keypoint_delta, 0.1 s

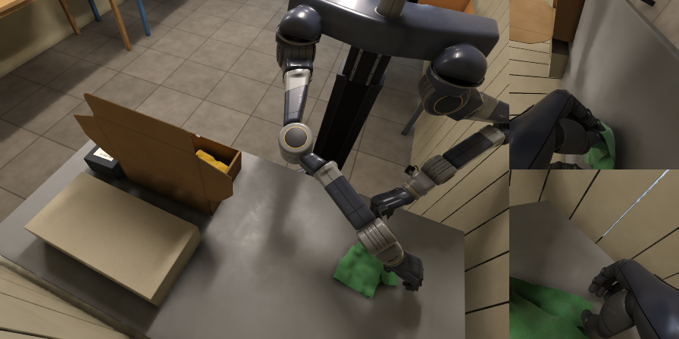R 435 810 236, 8 100 -3, 96 -9 -27, 29, tips 15 27 123, 21 70 125, 4 71 125, -12 71 122, -28 73 109. L 416 806 378, -9 82 -57, 99 0 -15, 0, tips 14 -43 124, 22 -50 126, 2 -47 125, -12 -47 122, -28 -49 109. Base. Camera 1642, 3 81 59, 100 -4 0

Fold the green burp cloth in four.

R510514499497498499490502507t500504500i500498500m500498500r500500500l500500500 L500500500t506465480i496522489m502510495r500499500l500499500 B500500500
